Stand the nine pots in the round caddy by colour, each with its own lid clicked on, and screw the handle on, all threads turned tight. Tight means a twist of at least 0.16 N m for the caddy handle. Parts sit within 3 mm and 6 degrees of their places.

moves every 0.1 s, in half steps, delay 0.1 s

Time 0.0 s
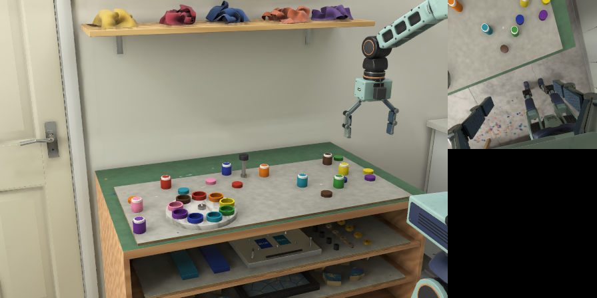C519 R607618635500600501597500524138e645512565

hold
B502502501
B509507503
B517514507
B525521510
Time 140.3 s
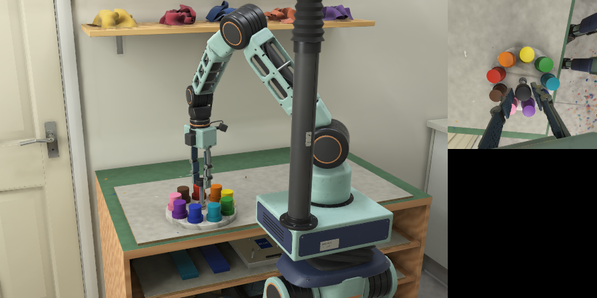C519 R473655634500600501579500439045e505528575

R500500500497392501500
R499500502499392502500
R500500500499392502500
R501500498498392499500
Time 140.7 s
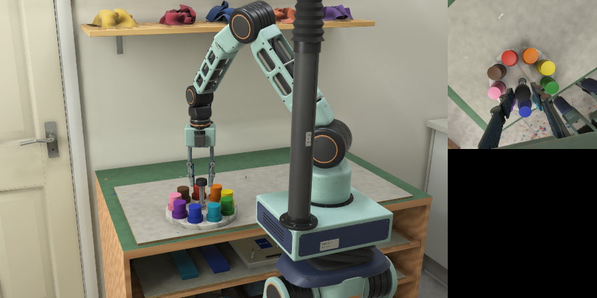C519 R473655634500600500600500507045e510527579

R500500500500392500500e517498518
R500500500500392500500
R501500498500392500500
R500500500497392501500
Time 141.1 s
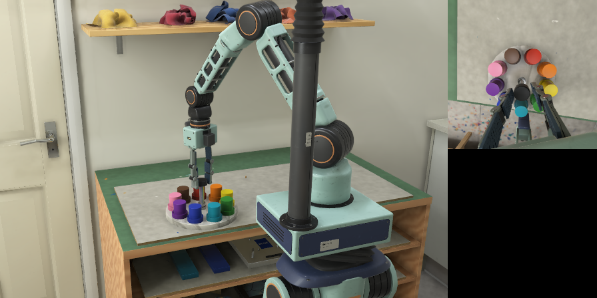C519 R473655634500600501563499577045e514526583

R500502500497392501500
R500502500500392500500
R500500500500392500500
R500500500498406499487
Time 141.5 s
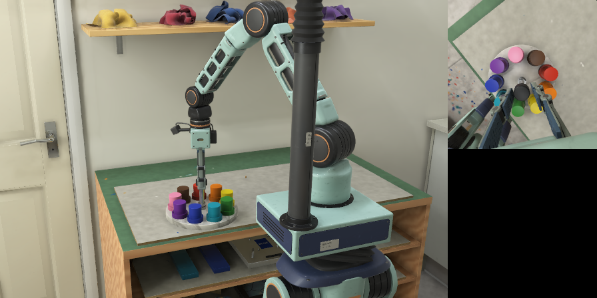C519 R473655634500600501486499599045e519525589

R500500500500484500500
R500500500500566500500e485498483
R497500501502602501500
R497500501502610501500
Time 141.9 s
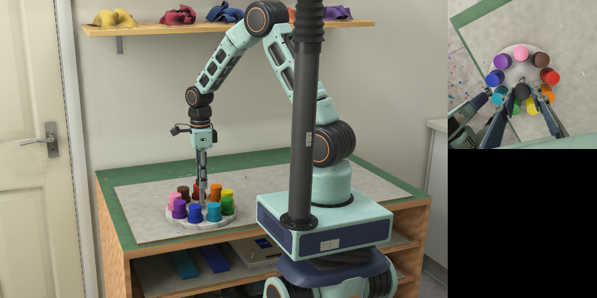C519 R473655634500600500491500600036e520525590

R496498502502612501495
R498498503503612499500
R498498503503610499500
R497498505503610499500
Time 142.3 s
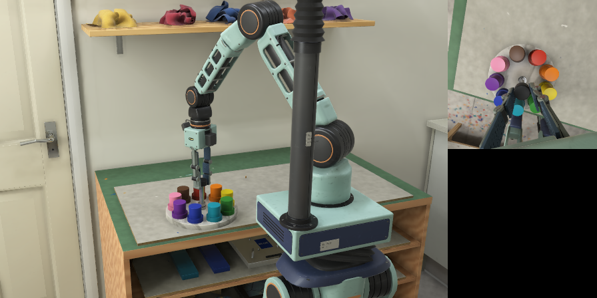C519 R473655633500600499567500574036e515526585

R499498506503610499500
R499498506503610499500e471506470
R499498506504610498500
R500498507504610498500
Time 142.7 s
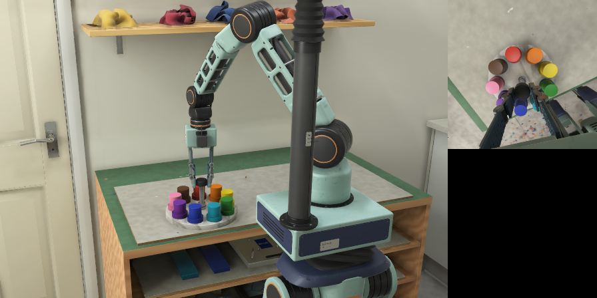C519 R473655633499600499600501501036e510527580

R500498507504612498500
R503498507501610498500
R503498507501610498500
R503498507501610498500
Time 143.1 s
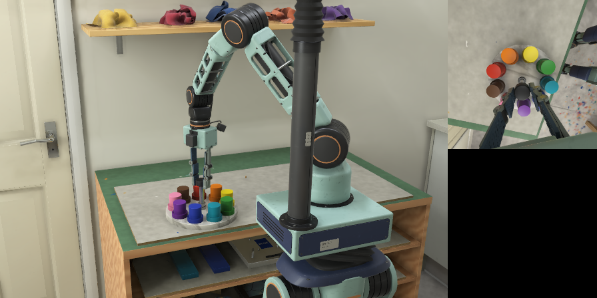C519 R473655633499600499569500427036e505528575

R504498505502610497500
R504498505502610497500
R504498505501612498500e466522467
R504498505503612499500
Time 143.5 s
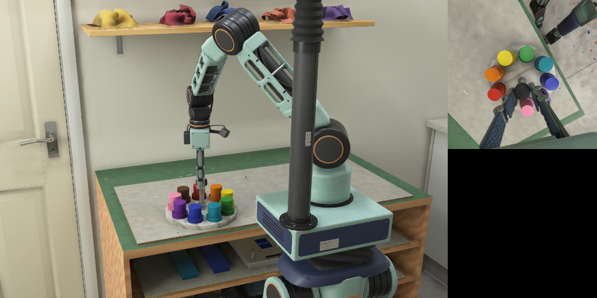C519 R472656633500600499493499400036e499532570

R505498503502610497500
R505498503502610497500
R503498502501610498500
R503498502503602499500e467534465
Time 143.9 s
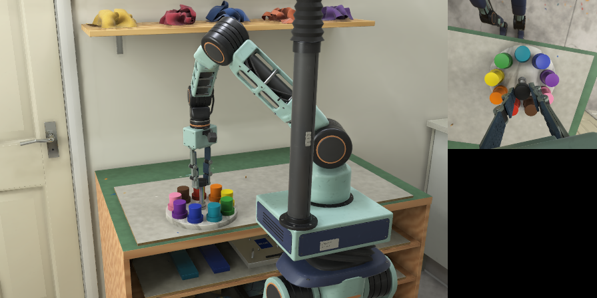C519 R473656634499600499422499438036e493537564

R502496501503564499500
R502496501501524498500
hold
R502496501501500498500
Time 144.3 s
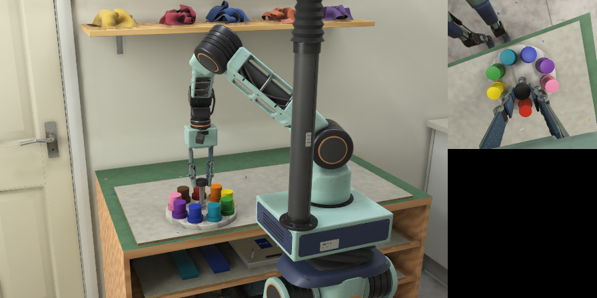C519 R473656634499600500404499472036e488541559

hold
R502496501501492498510
R502498501501454498509
R500498500500414500500
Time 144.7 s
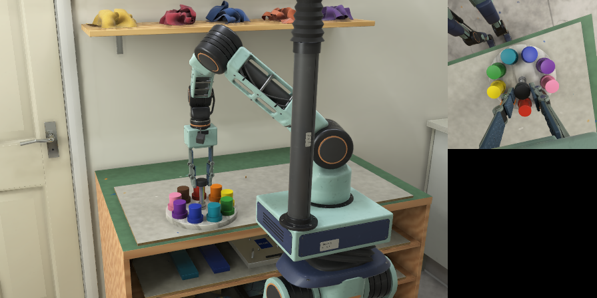C519 R473655634500600500409500458046e489540560

R501500498498396499500e522476521
R501500498498392499500
R498502499500390500500
R500500500500390500500
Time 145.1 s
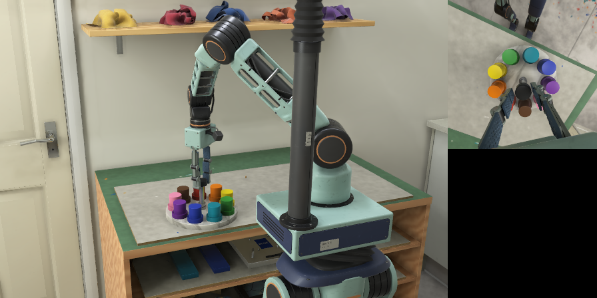C519 R473655634500600500458500409045e493536564

R500500500500392500500
R500500500497392501500
R501500498497392501500
R500500500500392500500e524486522
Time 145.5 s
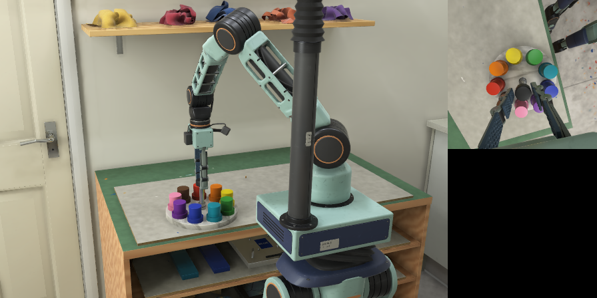C519 R473655634500600500547500412045e502530572

R501500498500392500500
R498500499500392500500
R500500500497394501500
R500500500497392501500
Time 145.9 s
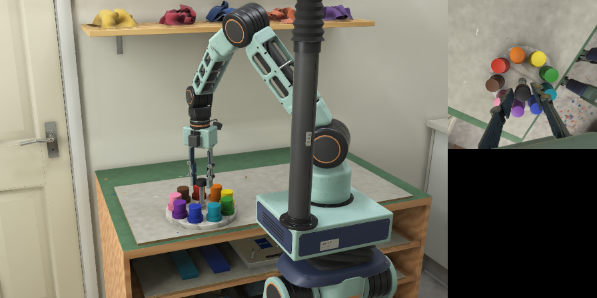C519 R473655634500600501594500465045e506528575

R500500500499392502500
R500500500500392500500e520494517
R501500498500392500500
R498500499497394501500
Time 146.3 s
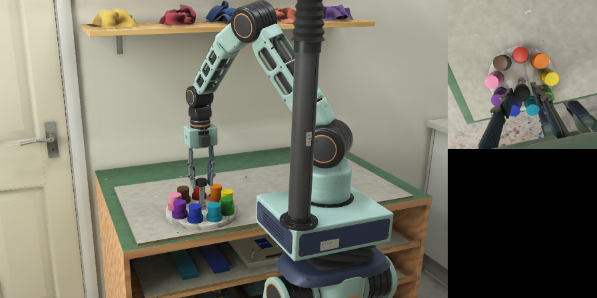C519 R473655634500600500589500545045e511526581

R500500500497392501500
R502500501500392500500
R500500500500392500500
R498500499499392502500
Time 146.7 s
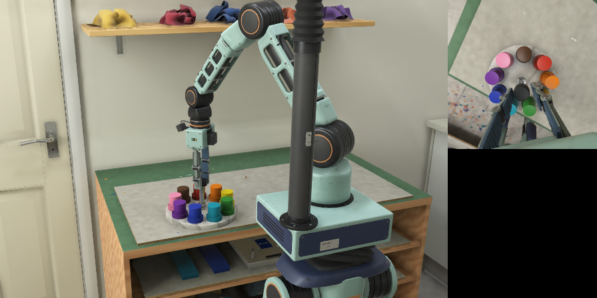C519 R473655634500600500528500596045e516525586

R500502500499392502500e517500518
R503500499500406500487
R501500498500482500500
R500500500500566500500
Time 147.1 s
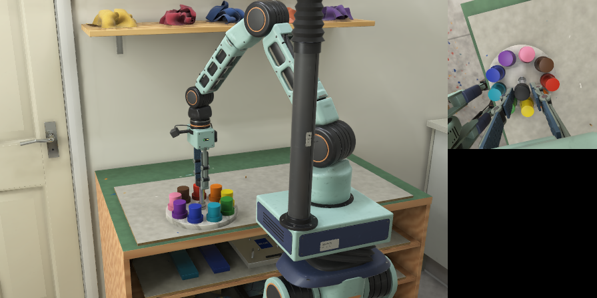C519 R473655634500600500461500592038e520525590

R499500502500604500500
R499500502501610498500
R499500502501610498495
R498500503500610500500
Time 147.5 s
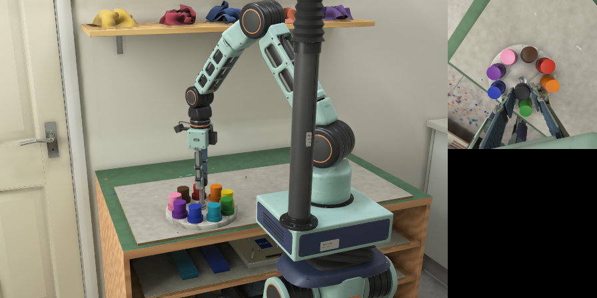C519 R473655633500600500534500594036e517525586

R498500503503608499500
R500500504503610499500
R500500504503610499500e473506471
R500500504503608499500
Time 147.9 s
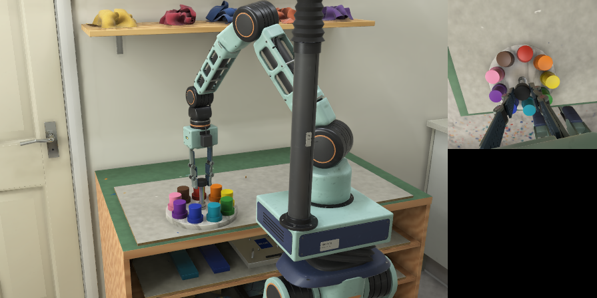C519 R473655633500600499592500539036e512526582

R500500504503610499500
R501500506501610498500
R501500506502608497500
R501500506502608497500
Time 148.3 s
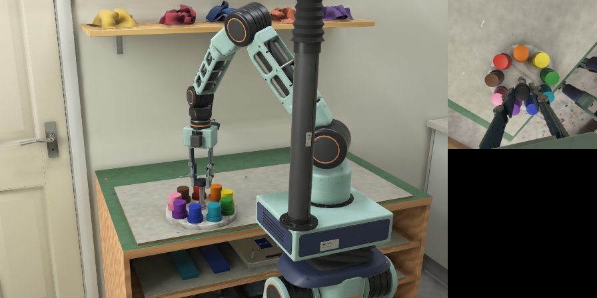C519 R473655633499600499591500459036e507528577

R501500506502610497500e468516468
R502500504501610498500
R502500504503608499500
R502500504501610498500
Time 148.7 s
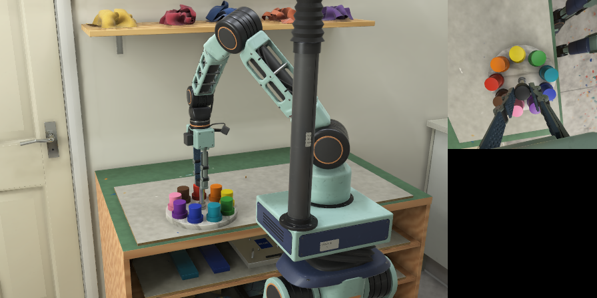C519 R473656633499600499531500405036e501531571

R502500504501608498500
R502500504501608498500e466524467
R502498504501610498500
R502498504502610497500
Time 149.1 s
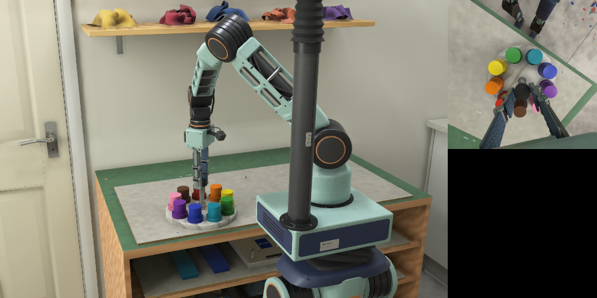C519 R473656633499600499452499412036e495535565

R502498504504608498500
R502498504504602498500
R501498503501564498500
hold
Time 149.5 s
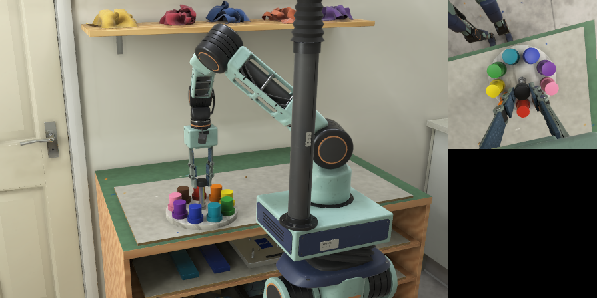C519 R473656633499600500405499469036e489541560

hold
R501498503503500499500
hold
hold
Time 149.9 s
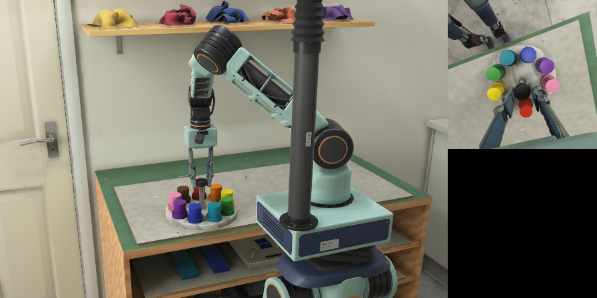C519 R473656633499600500404499473036e488542559

R501498503501456498510
R501498503501412498509
R502500501498396499500e522476521
R501502498498396499500
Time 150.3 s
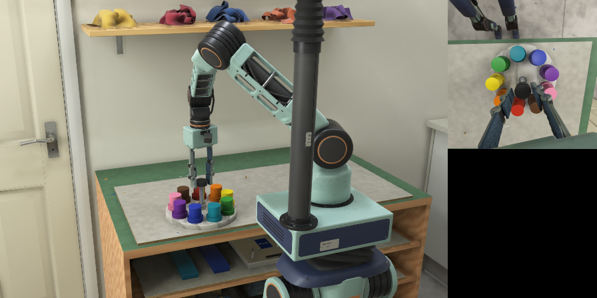C519 R473656634500600500423500437046e490539561

R499502497500394500500
R500500500499398502500
R500500500500396500500
R500500500500396500500
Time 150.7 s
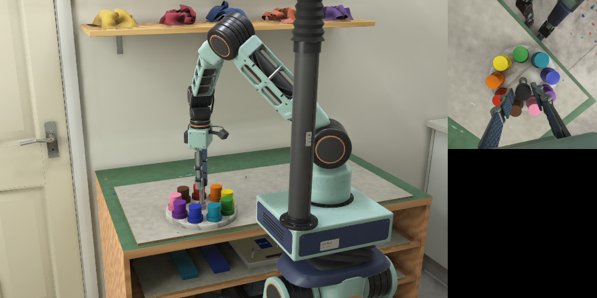C519 R473656634500600500490500400046e496534567

R501500498498396499500
R500500500497398501500e524488522
R500500500499398502500
R500498500500398500500
